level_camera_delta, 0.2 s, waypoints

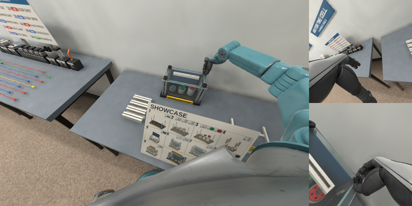R 352 428 603, 0 100 0, 14 0 99, 20, tips 15 30 124, 24 64 125, 6 65 125. L -479 178 142, 0 100 0, 34 0 -94, 96, tips 15 12 123, 21 -106 124, 4 -106 125. Base. Head -20 52. Camera 1391, 0 79 62, 100 0 0

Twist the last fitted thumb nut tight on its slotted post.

R501500500500548500485t501514496i499492498m500491497 L500500500500500500500 B500500500
